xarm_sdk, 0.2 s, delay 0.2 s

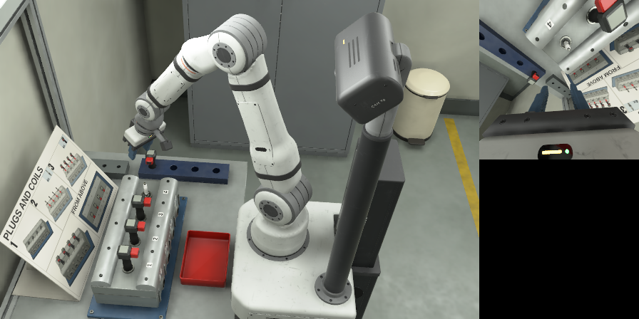R 468 -228 246, 29 -17 -94, 61 79 5, 44. Base. Camera 131 856 1341, 3 -70 -71, -100 -7 2
arm.set_servo_cartesian([467.9, -227.5, 246.2, 176.9, 19.3, 141.0])
arm.set_gripper_position(336)
base.move(0.0, 0.0, 0.0)

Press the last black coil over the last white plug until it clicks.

arm.set_servo_cartesian([477.4, -321.2, 179.7, 174.1, 15.0, 105.7])
